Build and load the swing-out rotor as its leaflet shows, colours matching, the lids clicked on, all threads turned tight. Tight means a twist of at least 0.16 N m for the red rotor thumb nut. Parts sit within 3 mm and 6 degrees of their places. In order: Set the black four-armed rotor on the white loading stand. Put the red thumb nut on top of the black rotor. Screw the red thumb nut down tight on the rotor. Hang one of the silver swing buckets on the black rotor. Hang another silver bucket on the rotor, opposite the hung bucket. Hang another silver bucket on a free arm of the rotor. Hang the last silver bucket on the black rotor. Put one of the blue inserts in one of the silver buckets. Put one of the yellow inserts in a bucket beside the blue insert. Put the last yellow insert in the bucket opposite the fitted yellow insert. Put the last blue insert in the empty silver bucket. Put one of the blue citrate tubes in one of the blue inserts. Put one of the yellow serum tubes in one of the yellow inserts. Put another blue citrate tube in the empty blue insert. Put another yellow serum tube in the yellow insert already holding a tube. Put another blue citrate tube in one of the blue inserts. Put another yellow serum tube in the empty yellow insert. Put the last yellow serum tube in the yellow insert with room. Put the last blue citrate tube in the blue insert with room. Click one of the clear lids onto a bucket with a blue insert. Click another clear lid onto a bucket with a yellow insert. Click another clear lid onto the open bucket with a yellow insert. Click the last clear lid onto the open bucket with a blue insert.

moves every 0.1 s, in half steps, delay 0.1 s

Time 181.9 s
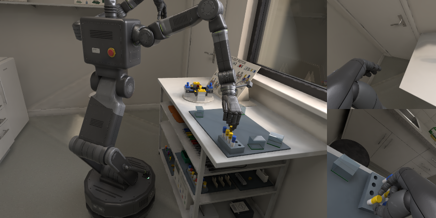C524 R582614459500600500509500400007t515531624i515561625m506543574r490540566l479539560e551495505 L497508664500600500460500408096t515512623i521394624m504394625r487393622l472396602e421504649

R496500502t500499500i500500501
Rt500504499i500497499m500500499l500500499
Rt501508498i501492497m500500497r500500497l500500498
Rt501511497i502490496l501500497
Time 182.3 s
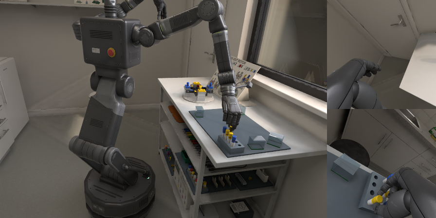C524 R582614459500600500509500400005t515531624i516560626m506544574r490540565l479539559e551496505 L497508664500600500460500408096t515512623i521394624m504394625r487393622l472396602e421504649

R498498501m500500497r500500497
Rt501512497i502490497m500500497r500500497l501500497
R499498503t501511497i501490497m500500497r500500497
Rm500500497r500500497l500500498
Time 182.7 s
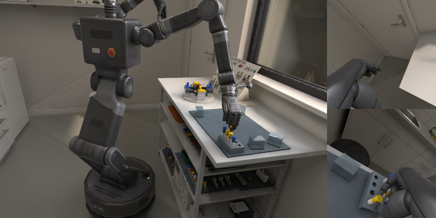C524 R582614459500600500509500400004t515533624i516559625m506544570r490540561l479539556e551496505 L497508664500600500460500408096t515512623i521394624m504394625r487393622l472396602e421504649

Ri501489496m500500497r500500497l500500498
hold
Rm500500497r500501498l500501498
hold
R496492502m500500497
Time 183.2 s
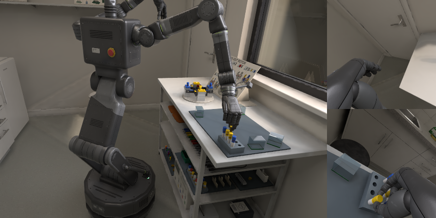C524 R582614459500600500509500400004t515533624i516559625m506544566r491540558l479540553e551496505 L497508664500600500460500408096t515512623i521394624m504394625r487393622l472396602e421504649

R496484502m500501498r499501499l500501499
R498466501
R498446501
R497428508m500500499r500502499l500501499
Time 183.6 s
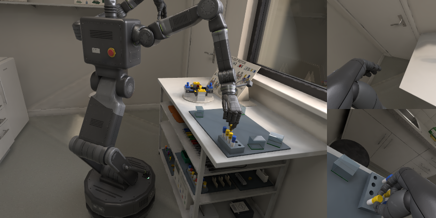C524 R582610459500600500509500400004t515533624i516559625m506545563r490541557l478541552e549491506 L498508664500600500460500408096t515512623i521394624m504394625r487393622l472396602e421504649

R495418521500502500500
R494418546500506500500
R491424574500510500500
R490438604501512502500
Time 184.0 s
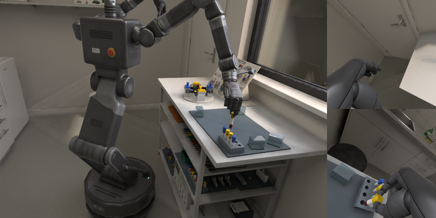C524 R581595465500600500506500400004t515533624i516559625m506545562r490543556l478542551e541478509 L497508664500600500460500408096t515512623i521394624m504394625r487393622l472396602e421504650

R488454630501516502500e478462531
R486474644500518500500e493478535
R483490652500520500500
R483498652500518500500
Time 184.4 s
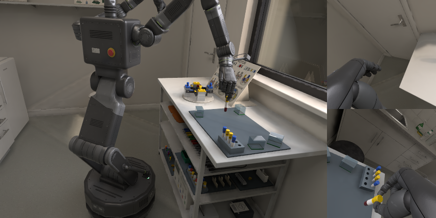C524 R579586494500600499494499400004t515533624i516559625m506545562r490543556l478542551e539472517 L497508664500600500460500408096t515512623i521394624m504394625r487393622l472396602e421504649

R484500654503518501500
R486500653502520499500
R483500652502520499500
R483502652502520499500e535528556
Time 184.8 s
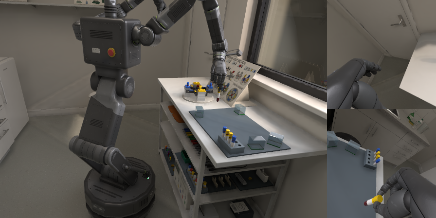C524 R576587524501600499481499402004t515533624i516559625m506545562r490543556l478542551e544474526 L497508664500600500460500408096t515512623i521394624m504394625r487393622l472396602e421504649

R484502654503520501500e535532565
R486506653503520501500e537542564
R485510651503520501500e541556558
R484514645502520499500e535556568
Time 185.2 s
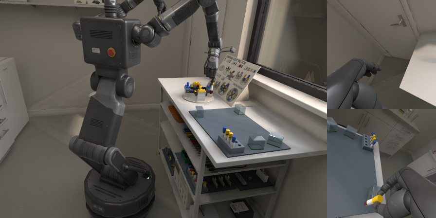C524 R573587551500600499470499405004t515533624i516559625m506545562r490543556l478542551e550481539 L497508665500600500460500408096t515512623i521394624m504394625r487393622l472396602e421504649

R486516640502518499500e529556575
R488516621502516499500e522554570
R490514595502514499500e513542556
R493510562
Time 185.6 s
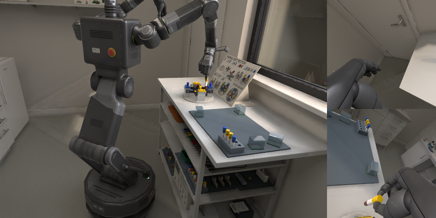C524 R571591577500600499460499409004t515533624i516559625m506545562r490543556l478542551e555491553 L498508665500600500460500408096t515512623i521394624m504394625r487393622l472396602e421504649

R496506531504506498500
R498502510
hold
hold
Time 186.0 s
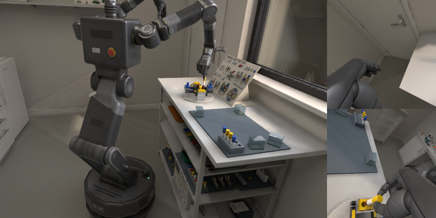C524 R570592583501600500456500410004t515533624i516559625m506545562r490543556l478542551e555492556 L497508664500600500460500408096t515512623i521394624m504394625r487393622l472396602e421503649

hold
hold
R497502499
R496508497502500499500
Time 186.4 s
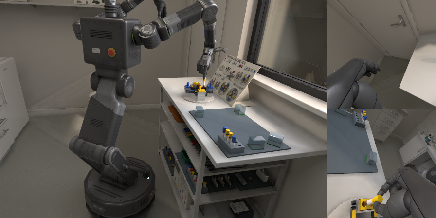C524 R571592584501600500456501410004t515533624i516559625m506545562r490543556l478542551e555493556 L498508665500600500460500408096t515512623i521394624m504394625r487393622l472396602e421503649

R496518497
R496528497
R497538499
R497542499
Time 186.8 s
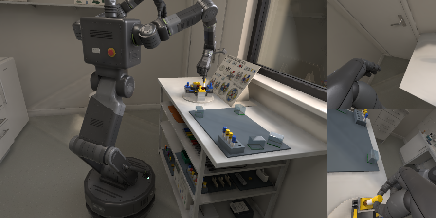C524 R570597583501600501456501410004t515533624i516559625m506545562r490543556l478542551e556496558 L498508664500600500460500408096t515512623i521394624m504394625r487393622l472396602e421503649

R497542499
R497534499
R497522499
R497512499
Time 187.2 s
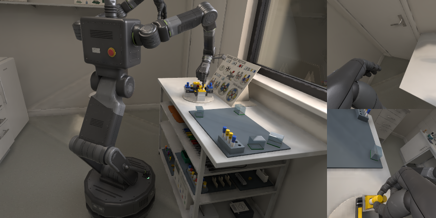C524 R570605583501600501456501410004t515533624i516559625m506545562r490543556l478542551e557500561 L498508665500600500460500408096t515512623i521394624m504394625r487393622l472396602e421503649

R497504499
hold
hold
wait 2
R496496497
